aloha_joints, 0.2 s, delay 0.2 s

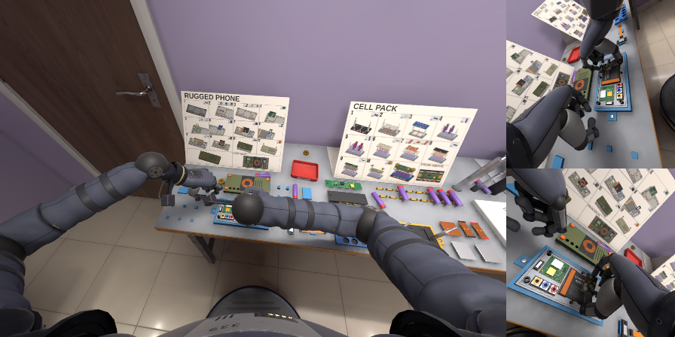R joints 46 15 -79 115 13 -108 90, 419 10 819, -2 0 -100, 98 -18 -2, 22, tips 17 22 106, 17 72 107, 7 45 63, -10 42 57, -22 42 51. L joints 42 55 -56 114 75 -58 -19, 452 155 842, 0 -1 -100, -40 92 0, 4, tips 18 -33 106, 18 -61 108, 6 -43 74, -10 -40 66, -21 -39 60. Torso joints 671. Base. Head 0 50. Camera 128 0 1379, 65 0 -76, 0 -100 0
[0.732, 0.958, -0.977, 1.996, 1.313, -1.008, -0.332, 0.04, 0.018, -0.033, 0.106, 0.018, -0.061, 0.108, 0.006, -0.043, 0.074, -0.010, -0.040, 0.066, -0.021, -0.039, 0.060, 0.806, 0.260, -1.378, 2.011, 0.223, -1.889, 1.570, 0.23, 0.017, 0.022, 0.106, 0.017, 0.072, 0.107, 0.007, 0.045, 0.063, -0.010, 0.042, 0.057, -0.022, 0.042, 0.051, 0.671, 0.000, 0.000, 0.000, 0.001, 0.868]

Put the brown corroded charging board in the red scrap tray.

[0.733, 0.957, -0.977, 1.996, 1.311, -1.009, -0.330, 0.04, 0.018, -0.033, 0.106, 0.018, -0.061, 0.108, 0.006, -0.044, 0.074, -0.010, -0.041, 0.066, -0.021, -0.040, 0.060, 0.858, 0.303, -1.351, 2.070, 0.293, -1.891, 1.532, 0.06, 0.017, 0.028, 0.104, 0.018, 0.066, 0.105, 0.007, 0.045, 0.063, -0.010, 0.042, 0.057, -0.021, 0.041, 0.052, 0.671, 0.000, 0.000, 0.000, 0.001, 0.866]
